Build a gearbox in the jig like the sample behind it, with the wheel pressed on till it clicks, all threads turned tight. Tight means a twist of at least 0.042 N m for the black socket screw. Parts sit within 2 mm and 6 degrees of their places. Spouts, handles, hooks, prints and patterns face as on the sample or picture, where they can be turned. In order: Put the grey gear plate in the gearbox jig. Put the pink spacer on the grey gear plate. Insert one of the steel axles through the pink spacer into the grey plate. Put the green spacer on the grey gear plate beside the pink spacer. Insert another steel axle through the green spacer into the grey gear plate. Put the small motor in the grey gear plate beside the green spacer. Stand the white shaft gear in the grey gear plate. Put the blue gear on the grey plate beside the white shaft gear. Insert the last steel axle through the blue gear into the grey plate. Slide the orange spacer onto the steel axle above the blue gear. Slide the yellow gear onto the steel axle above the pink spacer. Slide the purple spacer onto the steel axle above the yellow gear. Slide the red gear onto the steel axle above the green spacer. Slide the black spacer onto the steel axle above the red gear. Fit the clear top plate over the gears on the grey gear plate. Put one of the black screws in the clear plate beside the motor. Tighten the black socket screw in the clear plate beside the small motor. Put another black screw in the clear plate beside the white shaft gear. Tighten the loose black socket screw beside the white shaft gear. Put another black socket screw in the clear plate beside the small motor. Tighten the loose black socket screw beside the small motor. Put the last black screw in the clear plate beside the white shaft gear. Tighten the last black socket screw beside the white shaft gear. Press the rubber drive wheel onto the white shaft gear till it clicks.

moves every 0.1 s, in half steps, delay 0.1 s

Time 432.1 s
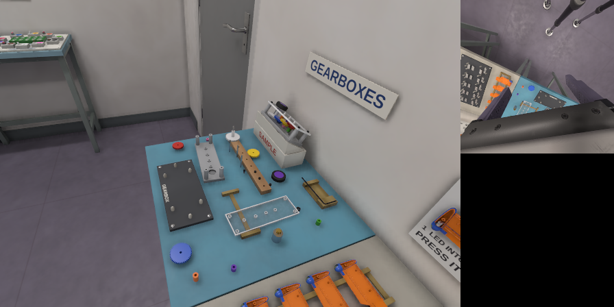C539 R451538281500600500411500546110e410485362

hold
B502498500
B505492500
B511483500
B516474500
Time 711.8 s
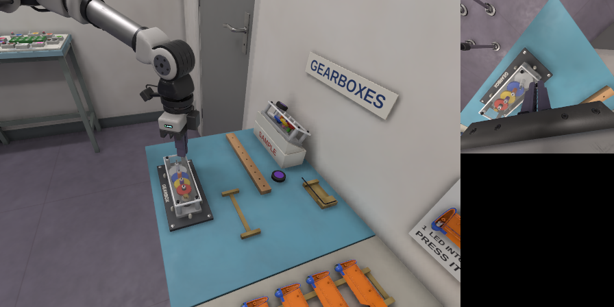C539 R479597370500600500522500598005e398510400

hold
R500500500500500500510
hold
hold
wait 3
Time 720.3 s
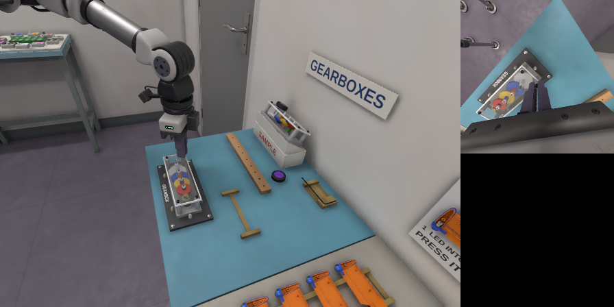C539 R479598370500600500521500598005e398510400

R500500500
hold
hold
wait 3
R500500500500454500500
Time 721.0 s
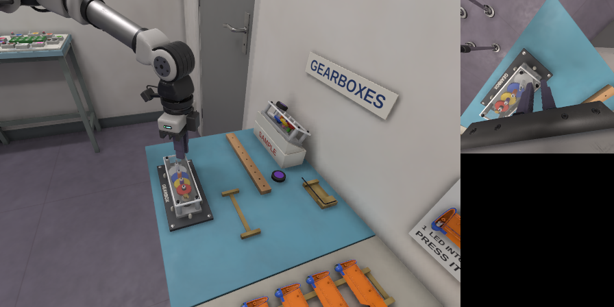C539 R479598370500600500523500597015e398510400

R500500500500408500500
R500500500500384500500
R500500500500382500500
R500500500500382500500
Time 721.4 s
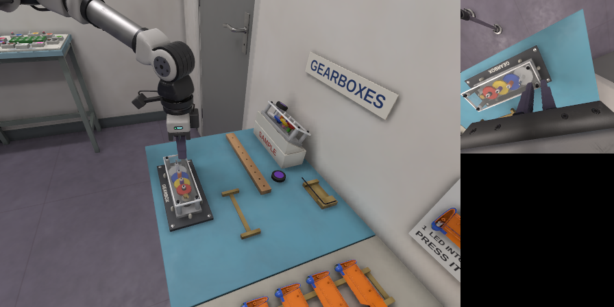C539 R479598370500600500463500593015e399510400

R500500500500382500500
R500500500500380500500
R500500500500380500500
R500500500500382500500
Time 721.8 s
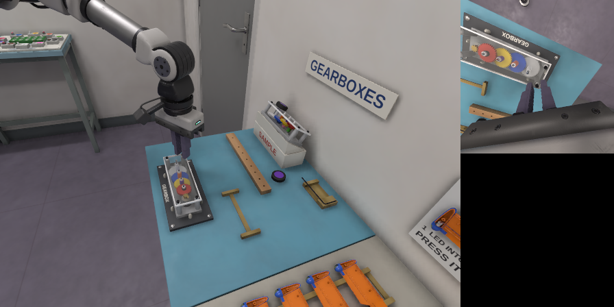C539 R479598370500600500406500535015e399508400

R500500500500382500500
R500500500500382500500
R500500500500382500500
R500500500501380499500
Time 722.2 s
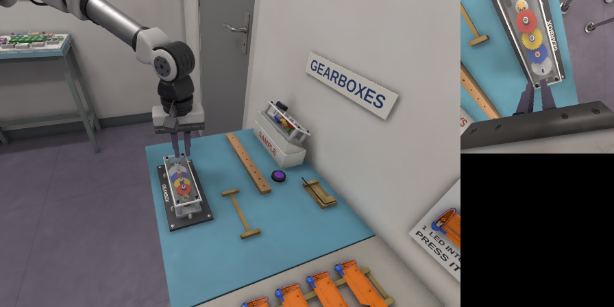C539 R479598370500600500411500455015e399507399

R500500500501380499500
R500500500500382500500
R500500500499382499500
R500500500499382499500
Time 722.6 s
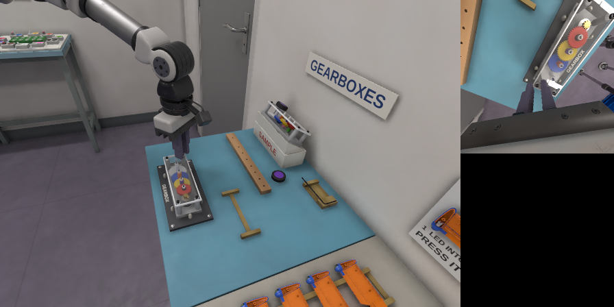C539 R479598370500600501473500404015e400505399

R500500500500380500500
R500500500500380500500
R500500500500382500500
R500500500500382500500
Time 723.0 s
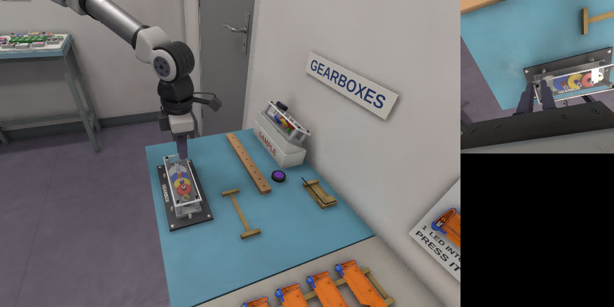C539 R479598370500600500553500415015e400503398

R500500500500382500500
R500500500500380500500
R500500500500380500500
R500500500500382500500
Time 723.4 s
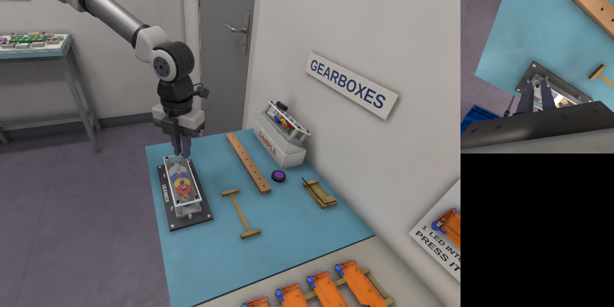C539 R479598370500600501598500482015e402500397

R500500500500382500500
R500500500500382500500
R500500500500388500500
R500500500500428500500
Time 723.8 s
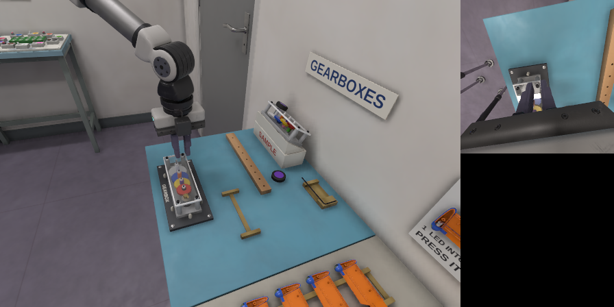C539 R479598370500600501580500560015e403497396

R500500500500470500500
hold
R500500500500500500485
hold
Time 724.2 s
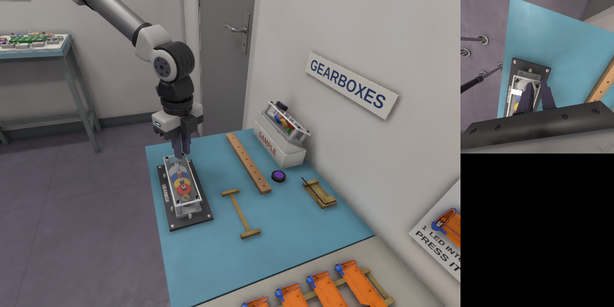C539 R479598370500600501564500577015e403497396

hold
hold
R500500500500508500500
R500500500500546500500
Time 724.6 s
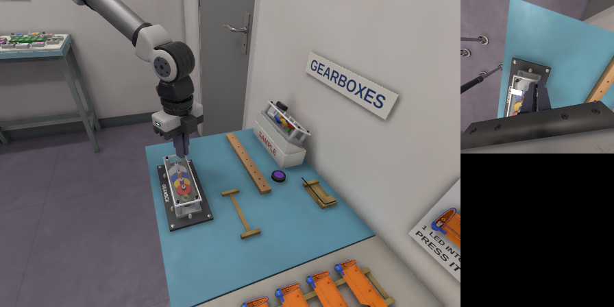C539 R479598370500600501565500576005e403497396

R500500500500588500500
R500500500500612500500
R500500500500618500500
R500500500500620500500
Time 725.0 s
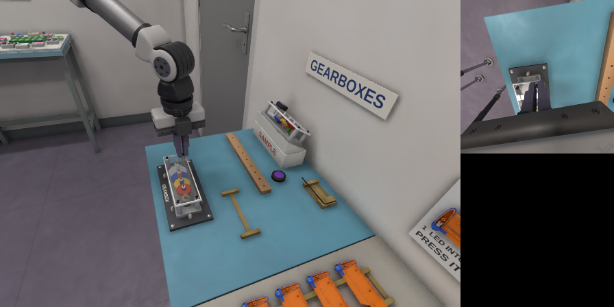C539 R479598370500600501597500526005e402499397

R500500500500620500500
R500500500500618500500
R500500500500618500500
R500500500500618500500
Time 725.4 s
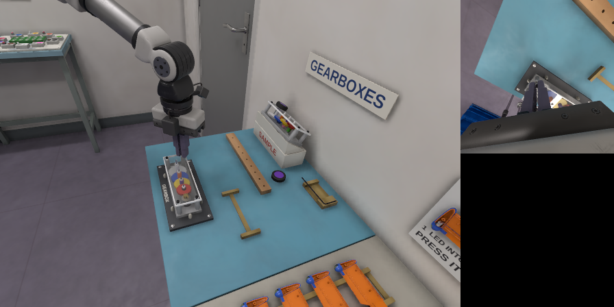C539 R479598370500600500584500446005e401502398

R500500500500620500500
R500500500500620500500
R500500500500618500500
R500500500500618500500
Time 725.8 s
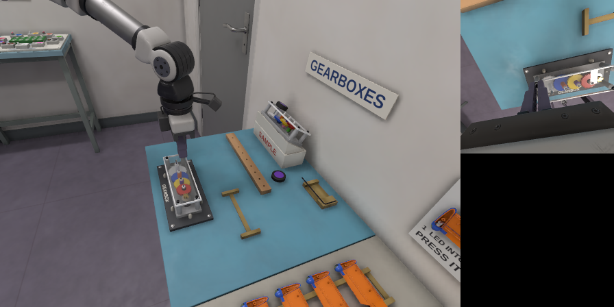C539 R479598370500600500516500401005e400505399

R500500500500618500500
R500500500500620500500
R500500500500620500500
R500500500501618499500
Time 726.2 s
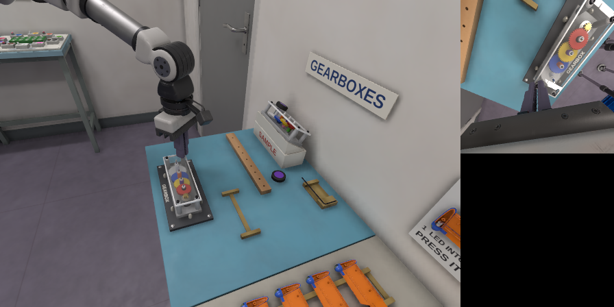C539 R479598370500600500438500421005e399507399

R500500500501618499500
R500500500500620500500
R500500500501620501500
R500500500500618500500
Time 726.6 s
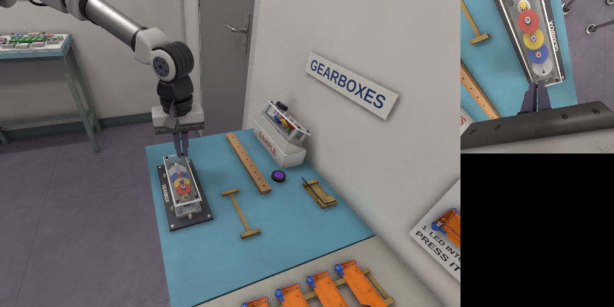C539 R479598370500600500400500493005e399508400

R500500500500618500500
R500500500500618500500
R500500500500620500500
R500500500500620500500
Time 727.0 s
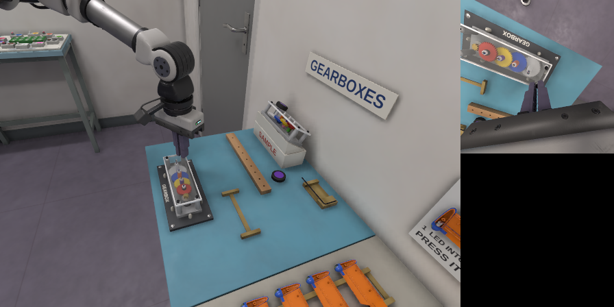C539 R479598370500600500427500568005e398509400

R500500500500618500500
R500500500500618500500
R501498499500612500510
R501498499501574499500
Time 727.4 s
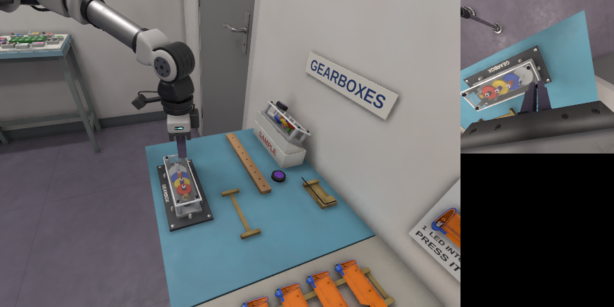C539 R478598370500600500501500600005e398510400

hold
R499500501
hold
hold
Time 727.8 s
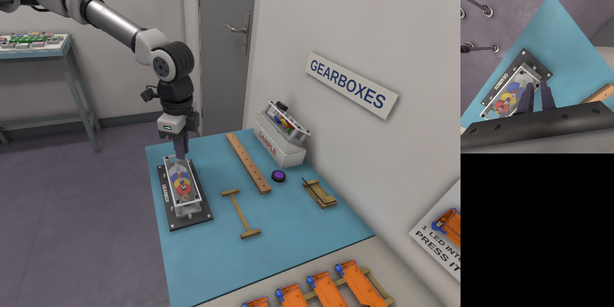C539 R479598370500600501523499597015e398510400

hold
R500500500499454501500
R503500500499408501500
R503500500500384500500
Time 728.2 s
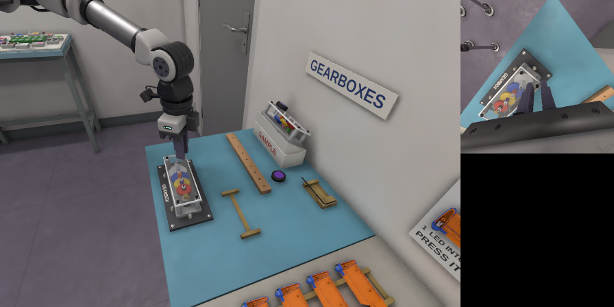C539 R479598370500600500504500600015e399510400

R500500500500382500500
R499500499499382499500
R500500500499382499500
R500500500500382500500
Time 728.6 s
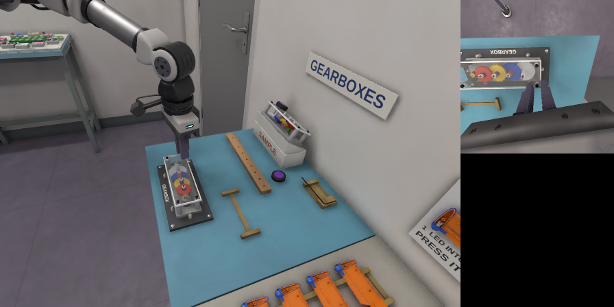C539 R479598370500600500429500571015e398509400

R500500500500380500500
R500500500500380500500
R499500499500382500500
R500500500500382500500
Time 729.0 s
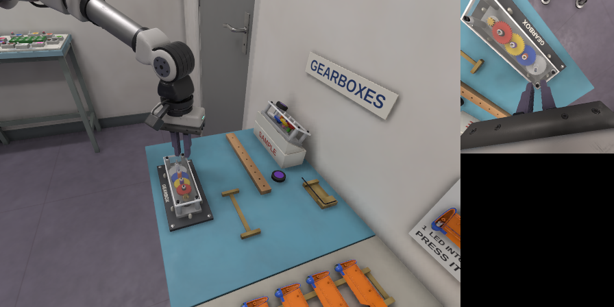C539 R479598370500600500400500495015e399508399

R500500500500382500500
R500500500500380500500
R500500500500380500500
R500500500499382499500
